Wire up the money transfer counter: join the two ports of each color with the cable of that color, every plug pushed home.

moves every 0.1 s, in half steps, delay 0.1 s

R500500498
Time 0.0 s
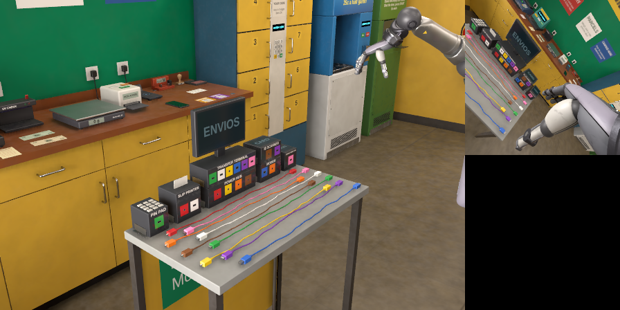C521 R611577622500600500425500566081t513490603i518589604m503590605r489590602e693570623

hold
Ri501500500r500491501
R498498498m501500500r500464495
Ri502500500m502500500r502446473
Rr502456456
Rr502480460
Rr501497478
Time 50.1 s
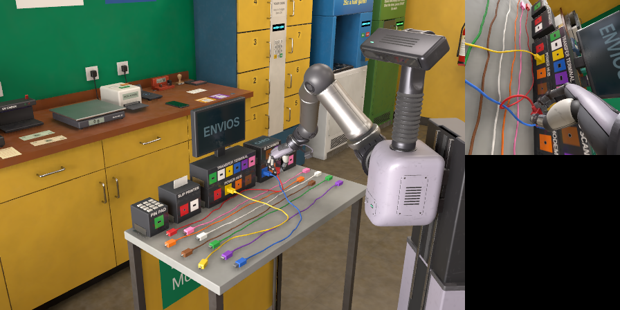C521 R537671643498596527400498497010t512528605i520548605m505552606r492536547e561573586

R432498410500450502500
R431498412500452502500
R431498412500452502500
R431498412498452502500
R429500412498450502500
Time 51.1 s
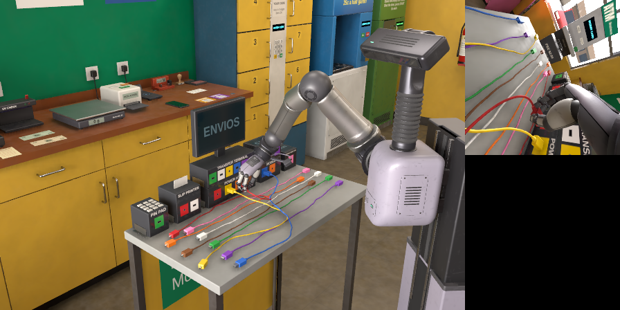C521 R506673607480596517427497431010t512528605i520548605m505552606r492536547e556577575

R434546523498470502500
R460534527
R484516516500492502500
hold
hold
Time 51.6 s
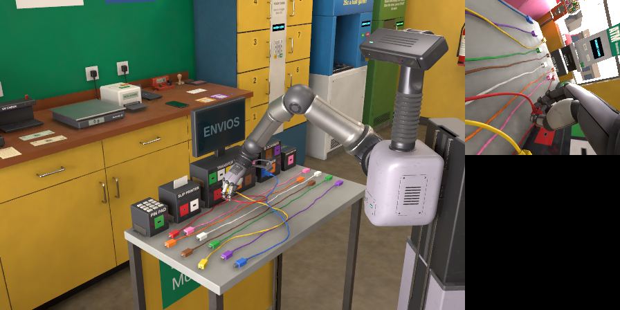C521 R493681610477596512443496418010t512528605i520548605m505552606r492536547e547588583

hold
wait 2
R500498498
hold
hold
R493500505500504498500
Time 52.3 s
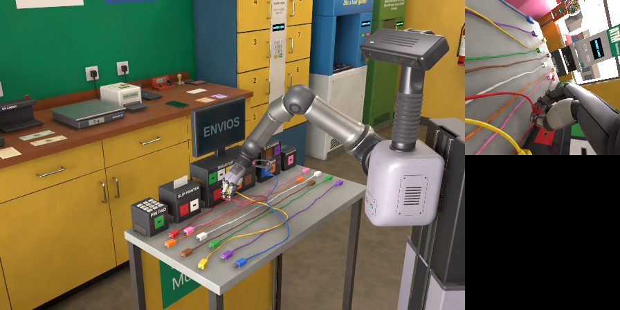C521 R493681610476596512443496418010t512528605i520548605m505552606r492536547e547588583

R486500512500506498500
R482500514
R484500514
R488498513500500500500
R490498513500496500500
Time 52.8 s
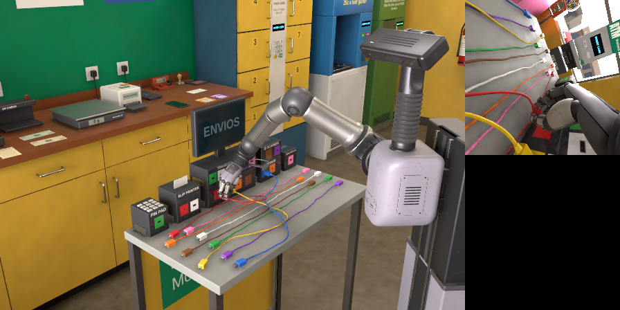C521 R490681612478597512440497420010t512528605i520548605m505552606r492536547e546590584

R490498513500492500500
R490498513500490500500
R490498511500492500500
hold
R493500509502498502500
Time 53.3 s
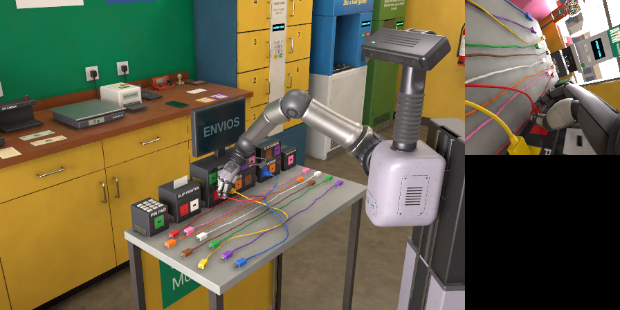C521 R489681614478597510445496417010t514528604i520549605m505553606r492536547e545592586

hold
R495500505
hold
R493502509502498502500
R488502514505490505500
R485504522507482505500
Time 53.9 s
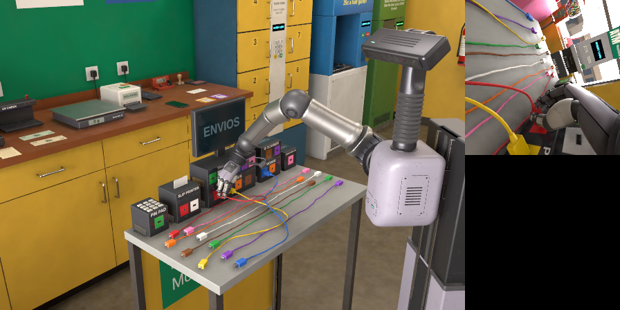C521 R489681614477597510446496416010t514528604i520549605m505553606r492536547e545593587

R482502528505476505500
R482504530504478503500
hold
R486504516502500500500
R489504507500516500500
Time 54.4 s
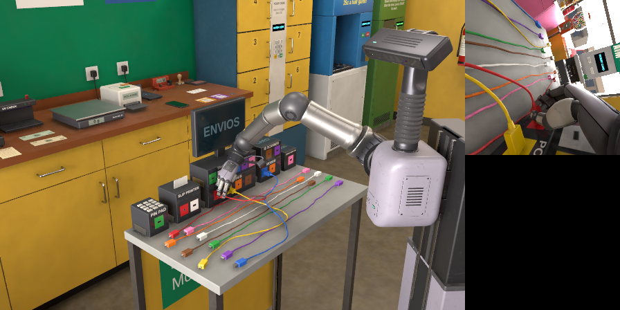C521 R488681616472596510458497409010t517531604i521553606m505554607r492536547e544595590

R494504497498528500500
R502502488498538500500
R506500487500534500500
R506500489500522500500
R503500492t502518494i498490497
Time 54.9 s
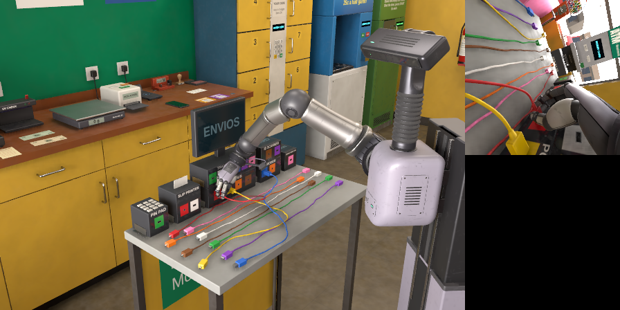C521 R488681615474596514443497418010t514530604i520551606m505554607r492536547e545592586

hold
hold
Rt504519492
R502500498500498500500
R499498504500490500500
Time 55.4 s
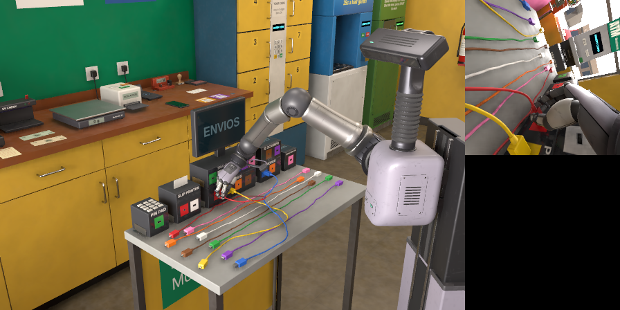C521 R488681615475596515439497421010t513529605i520550606m505554606r492536547e545591585

R497498510502480500500
R494498517502474502500
R491498521502472502500
R488498527502470502500t502519492
R484500532502468502500
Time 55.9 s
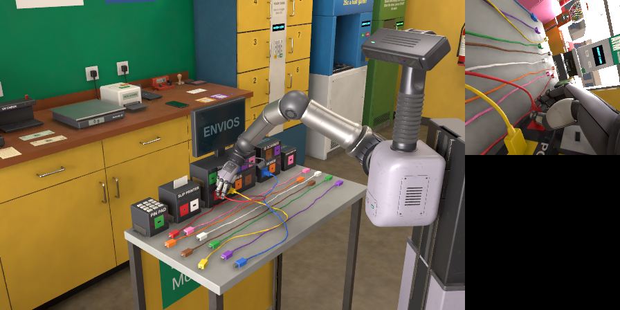C521 R487681616473596511452497412010t517531604i521552606m505554606r492536547e544594588

R484500532502472502500t497516494i497486495m500487494
R479500535500478498500
hold
R480500530495496493500
R483502518491510493500
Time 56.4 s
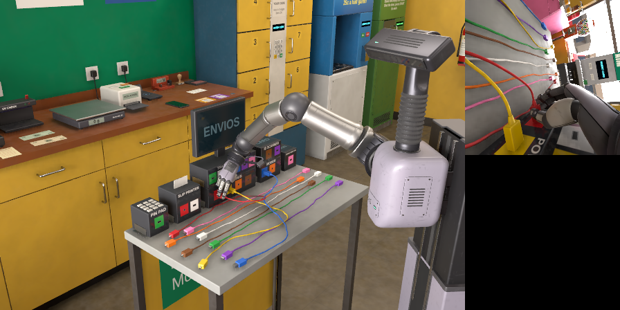C521 R487681617467594512463499407010t519534603i523556607m506556607r492536547e544596591

R489502507491524493500
R499504496491536493500
R504502486495540495500
R504502488498530498500
Rt499515494i496487496m498486495
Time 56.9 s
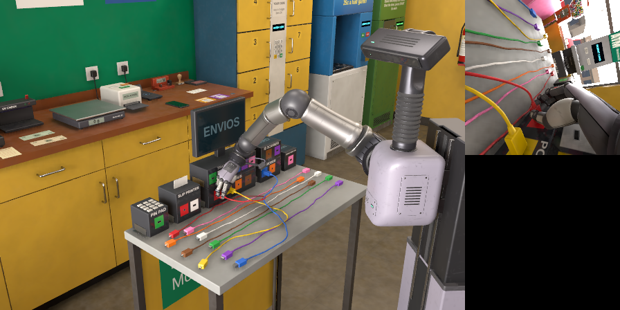C521 R488681616473595515444497417010t515531604i522552606m506555606r492536547e545591586

hold
Rt502518493i497490497m499488495
hold
R500500498500502500500
hold
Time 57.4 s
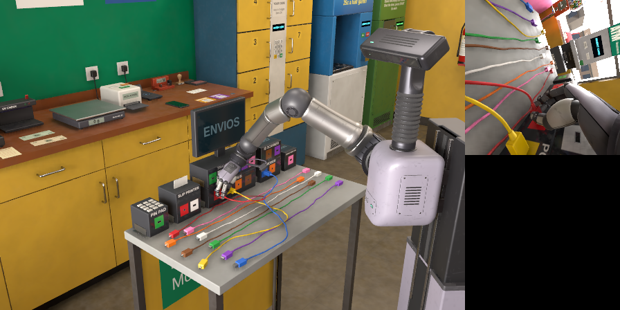C521 R488681615473595516442497419010t514530604i521551606m505554607r492536547e545591585

hold
Rt504518492
R500500502500494500500
R499500508500482500500
R498498514500472500500
R495496520500466500500
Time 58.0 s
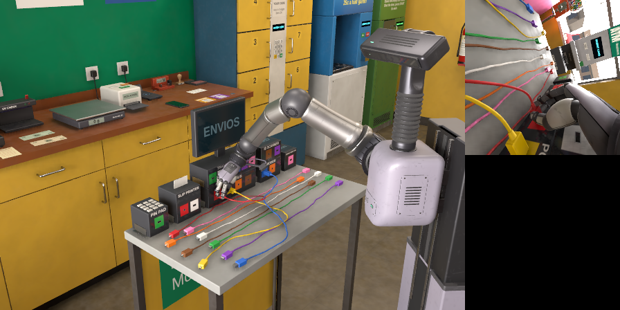C521 R488681616473595515444497417010t515530604i521552606m505554607r492536547e545592586

R493496523502466500500t503519492
R488498529502466500500
R484496532500468500500t497515494i496485495m500486494
R479498535499472496500
R479500535495478493500
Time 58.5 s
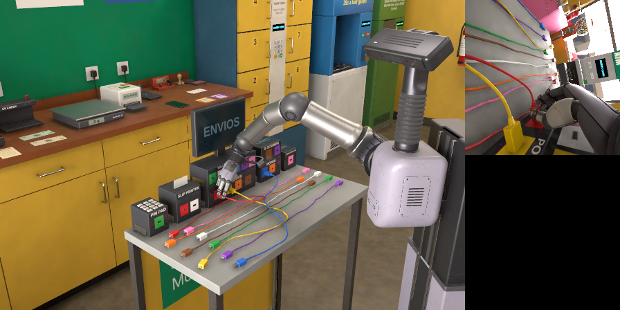C521 R488681617467594511466499406010t518533603i522555607m505556607r492536547e544596591

R477500533491488491500
R480500526489500488500
R486500514487514490500
R492502501489526490500
R499502492491536493500
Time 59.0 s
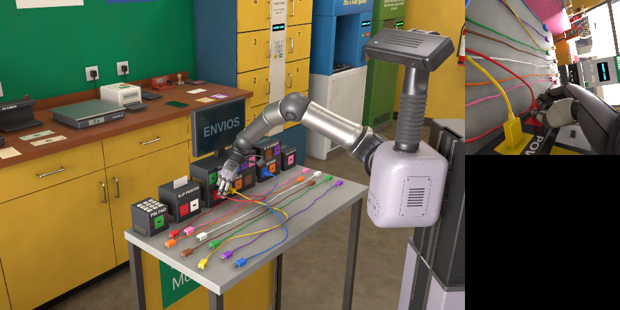C521 R488680617467594512465500407010t518535603i523557607m506557608r492536547e544596590

R504502488495534495500
R505500493496524497500
Rt500515494i497486495m499486494
hold
Ri497488497
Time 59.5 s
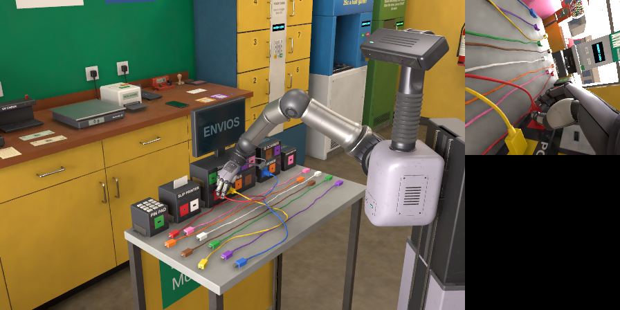C521 R488681616472595514447497415010t514532604i521553607m506556607r492536547e545592586

hold
Rt502512495i498491497m499490496
Rt501504499i500497499m500496499
R500500500t500499500i501501499m500501500
Rt500498500i500502500m500502500
R502498498t500497500i500503500m500503500
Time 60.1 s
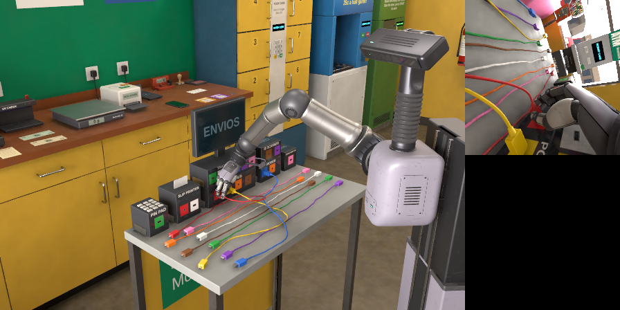C521 R488681616473595514446497416014t514530604i522555606m506557607r492536547e545592586

R503494496t500496500i500504500m500504500
R505490495t499493501i499506499m500504499r500499504
R507480491t499493500i498504498m500501498r500498505
R516470486t499494500i498501499m500499498r500498505
R542462475500508500500m500498499r500499504
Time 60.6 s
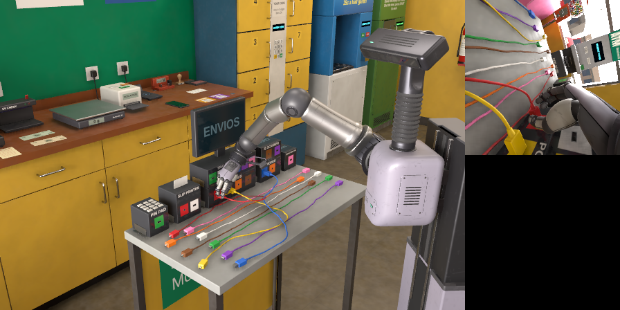C521 R489679615473595514446497416025t514523604i521560605m506561606r492534551e545591586

R569460469500518500500t499498500r500500503
R588464478500532500500i500499500m500499500e552432463
R591472496500540500500
R586480520500546498500r500500501
R577488539498546498500
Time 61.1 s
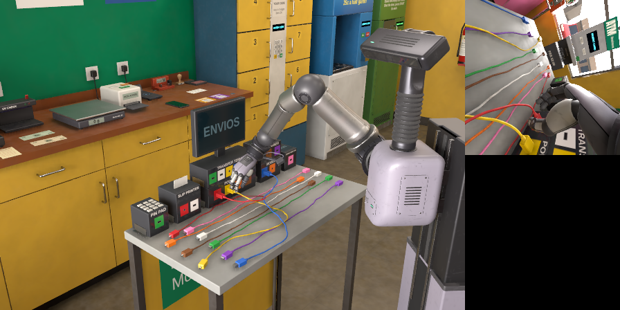C521 R505672613476595520429497429026t513520604i520559605m506559605r492534555e555577578

R571494554498548498500
R567498560498548498500
R566498564500548498500
R564498565500548498500
R564498565500548498500
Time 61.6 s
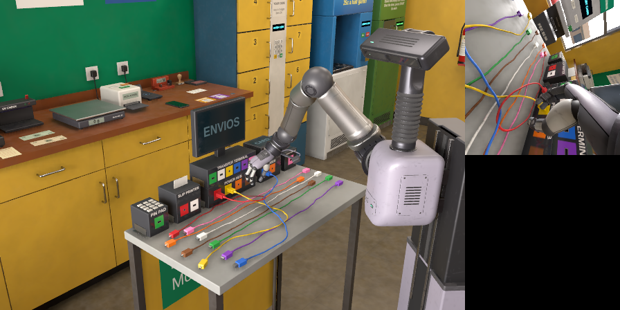C521 R520671626485596525409497458026t513520604i520559605m506559605r492534555e559574580

R564498565500548498500
R564498565500548498500
R564498565500546498500
R562498565500548500500
R561498567500548500500
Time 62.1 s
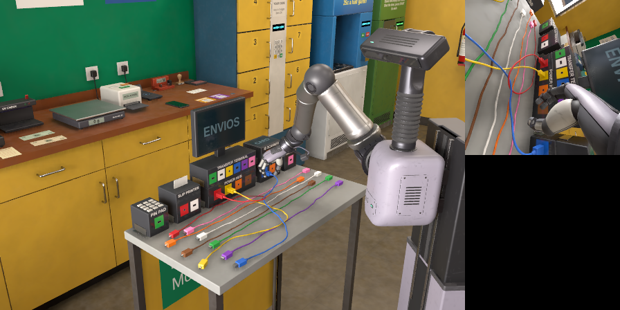C521 R534671640496596528400498492026t513520604i520559605m506559605r492534555e561573585

R561500567500548498500
R564500565500546498500
R566504564500546498500
R566506564500548498500
R566512562500548498500
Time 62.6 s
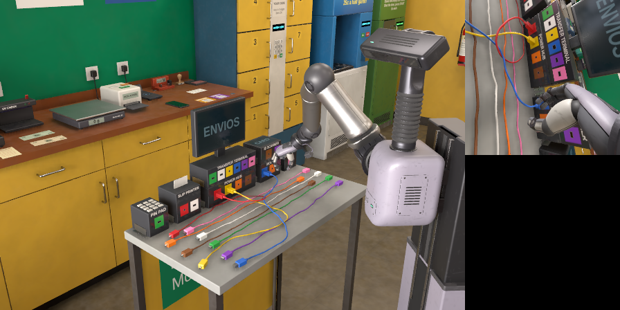C521 R547672654506596527404499526026t513520604i520559605m506559605r492534555e562574591

R567516560500548498500
R567520556500548498500
R566522549500544498500
R548518533500532500500
hold
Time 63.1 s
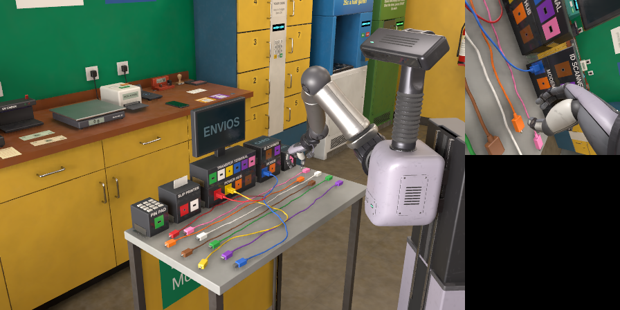C521 R560676665515596523416500555026t513520604i520559605m506559605r492534555e561577597

hold
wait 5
R498498498
hold
hold
R511524512
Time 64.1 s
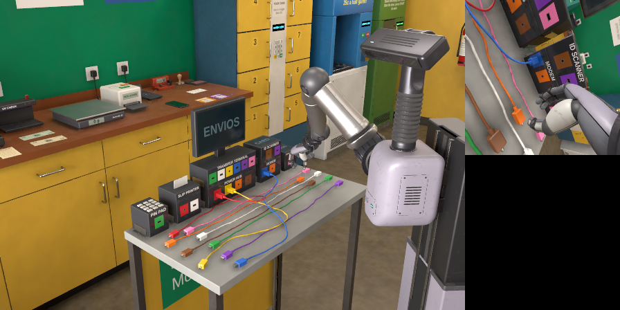C521 R562677666516596523419500558026t513520604i520559605m506559605r492534555e560578599

R521550521502500500500
R527564526
R521562521
R513544512
R506528501
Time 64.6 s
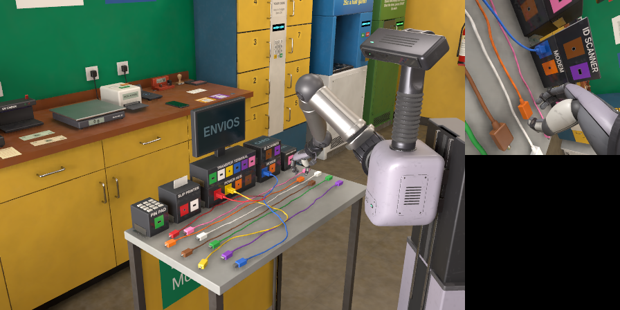C521 R565686670516596523419499558026t513520604i520559605m506559605r492534555e558586607

R497514494
R491506489
R486500484
R483498479
R481498479
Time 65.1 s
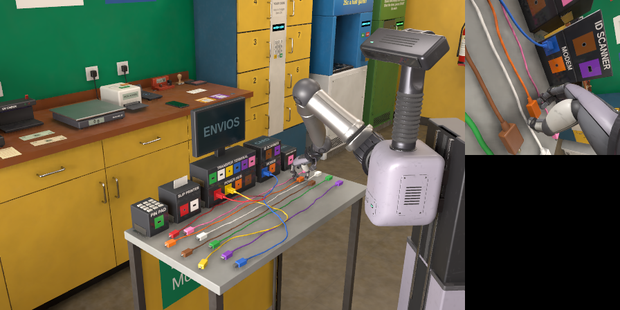C521 R565690670516596523419499558026t513520604i520559605m506559605r492534555e556589609

R483498479
hold
R495498491
hold
hold
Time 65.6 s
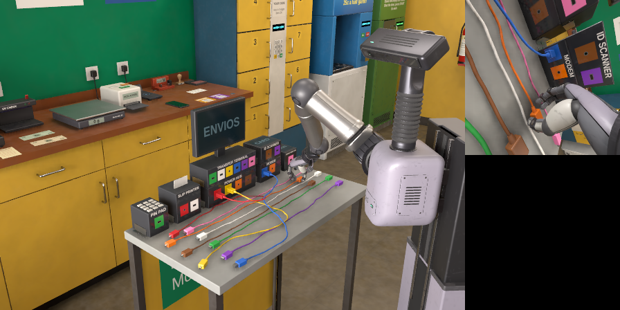C521 R562690667516596523419499558026t513520604i520559605m506559605r492534555e555588606

hold
R500500500500498500500
R502500500t500503500i500496500m500496500
Rt500504500i500495500m500495500
R502500498i500495500m500495500
R500500498t500503500i500495500m500495500
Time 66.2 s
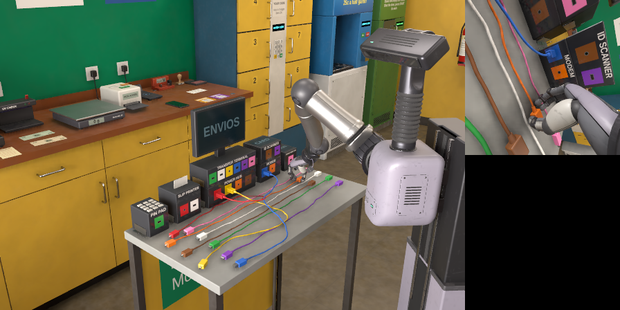C521 R562690667516596523418499558020t513523604i520555605m506555605r492534555e555588606

Rt500503500i500495500m500495500
Rt500503500i500495500m500495500
Rt500498500i500495500m499500500
Ri500494500m500500499
R500498498i500494500
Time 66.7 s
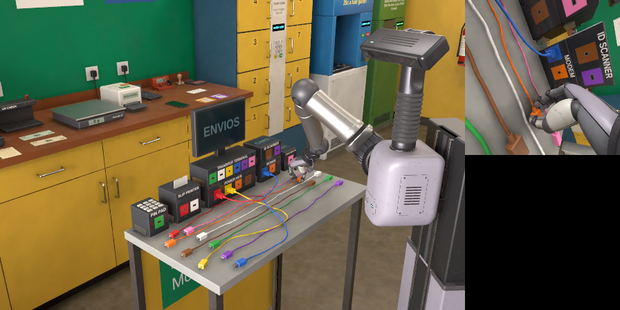C521 R562690667516596523418499558014t513523604i520549606m505552606r492534555e555588606

R502496498i499493500
R502492498t501508498i499497498m500497499r500500499
R500482498t501515496i498496497m499494498r500500498
R500470498t501513497i499498498m499495498r500500497
R500454498t501512497i499495498
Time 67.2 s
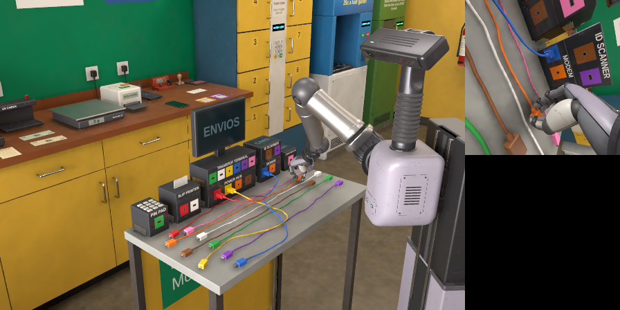C521 R562688667516596523418499558011t513525604i520546605m505551605r492534554e556586605

R502446498t501512497m500494498r500500498
R502456498r500500498
Rt501512497i498494498r500500498
Rt501513497i498493498r500500498
hold
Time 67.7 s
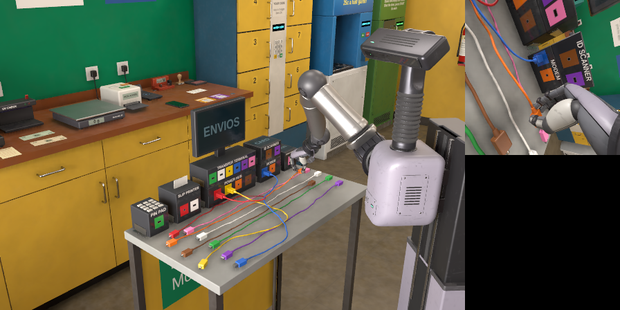C521 R562681667516596523418499558011t513525604i520546605m505551605r492534551e559581602

Rm500493497r500501498
hold
R499494496500492500500
R495486491500478500500t501514496i498492497m499492497r500501498
R494480487500466500500
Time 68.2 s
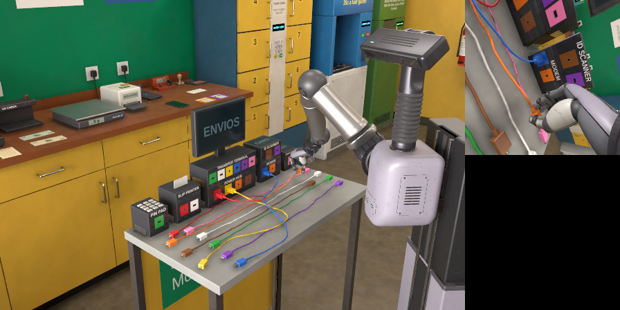C521 R562680666515596524417500556011t513525605i520546606m506551605r492535549e559580602

R494480487500460500500
R496482487500456500500
R495484489500454502500
R493486489500454502500
R493488491500454502500
